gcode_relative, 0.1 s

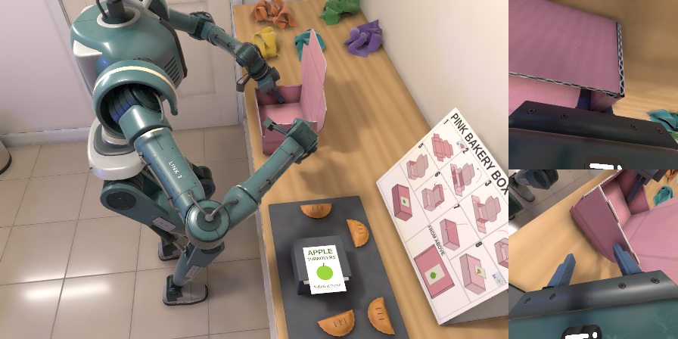R 431 -181 111, 11 66 -75, 42 65 63, 70. L 468 135 29, 54 -5 -84, 9 100 0, 9. Base. Camera 194 -968 917, 10 66 -74, 98 -18 -3

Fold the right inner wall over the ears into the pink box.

T1 G91 G1 X6.7 Y12.7 Z0.0 A0.7 B-4.5 C4.6 S70.2
T2 G91 G1 X0.0 Y0.0 Z0.0 A0.0 B0.0 C0.0 S0.0
